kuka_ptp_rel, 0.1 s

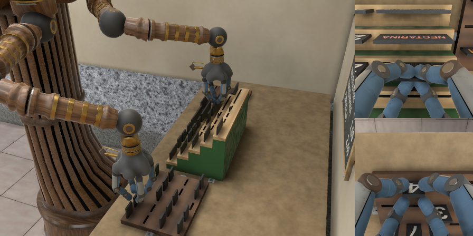R joints 80 89 -110 103 84 -70 -15, 573 -551 59, 0 0 -100, 77 64 0, 27, tips 0 -24 179, 24 0 179, 0 23 179, -24 0 179. L joints -61 91 100 87 -89 -78 -76, 734 7 156, 4 -1 -100, -64 76 -3, 6, tips 0 13 177, 12 1 176, -1 -13 176, -13 -1 177. Torso joints 339. Base. Camera 972 -1360 880, -25 82 -51, 96 29 -1

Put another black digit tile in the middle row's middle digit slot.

L: PTP_REL {A1 0.02, A2 -0.15, A3 0.07, A4 -0.07, A5 0.14, A6 0.08, A7 0.03}
L: GRIP(0.0)
